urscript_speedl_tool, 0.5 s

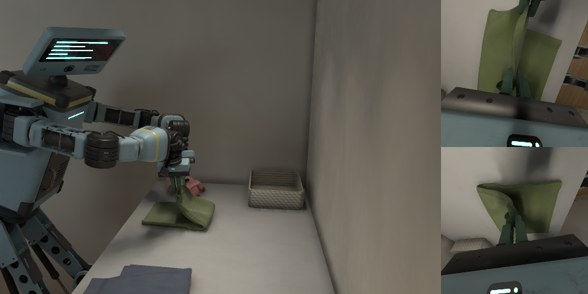R -143 539 1874, 11 95 31, -99 9 6, 6. L -138 542 1992, 7 96 -28, -99 10 7, 9. Base. Camera 682, 1 20 98, 100 -3 0

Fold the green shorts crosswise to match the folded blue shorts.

speedl(in_tool([0.000, 0.000, 0.000, 0.00, 0.00, 0.00]), a=5) # right
rq_move(240) # right
speedl(in_tool([0.000, 0.000, 0.000, 0.00, 0.00, 0.00]), a=5) # left
rq_move(242) # left
set_base([-0.062, 0.002, 0.000])
